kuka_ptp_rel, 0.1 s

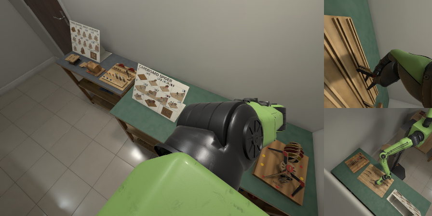R joints -45 49 85 -71 81, 36 -603 114, -61 -22 -76, 35 -93 -2, 1, tips 15 37 124, 23 54 125, 6 53 125, -10 42 56. Torso joints 933. Base. Head -52 58. Camera 92 -55 873, 33 -42 -85, -79 -62 0

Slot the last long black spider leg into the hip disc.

PTP_REL {A1 -2.16, A2 2.15, A3 0.65, A4 3.50, A5 -0.55}
GRIP(0.0)
